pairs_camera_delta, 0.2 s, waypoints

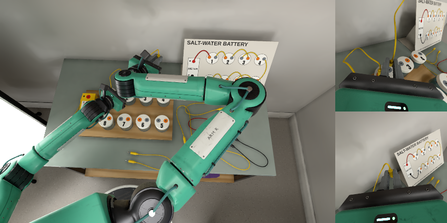R -39 -208 866, 45 -57 69, 86 47 -18, 11. L -183 -103 1044, 58 -49 64, 76 60 -24, 11. Base. Camera 1062, 1 -38 -93

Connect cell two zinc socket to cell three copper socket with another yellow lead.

R: position x=+0 y=+0 z=+1 rotation rx=-0.1 ry=+0.0 rz=-0.2 grip=-11 | L: position x=+2 y=-3 z=-2 rotation rx=-8.1 ry=-6.1 rz=+2.4 grip=-11 | base forward=+0 left=+0 turn_left=+0.0
